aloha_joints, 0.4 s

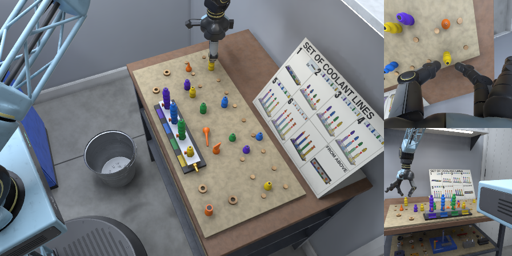R joints -28 60 -17 69 21 52 -51, 864 283 105, 2 5 -100, 55 83 6, 31, tips 0 -29 176, 30 125 157, 0 26 178, -30 124 157. Torso joints 581. Base. Camera 297 -450 957, 30 47 -83, 84 -54 0
[-0.481, 1.040, -0.292, 1.200, 0.374, 0.914, -0.884, 0.21, 0.000, -0.029, 0.176, 0.030, 0.125, 0.157, 0.000, 0.026, 0.178, -0.030, 0.124, 0.157, 0.581, 0.000, 0.000, 0.000]

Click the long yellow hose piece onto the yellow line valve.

[-0.474, 1.070, -0.280, 1.198, 0.376, 0.882, -0.888, 0.21, 0.000, -0.028, 0.175, 0.030, 0.125, 0.156, 0.000, 0.025, 0.178, -0.030, 0.124, 0.157, 0.582, 0.000, 0.000, 0.000]
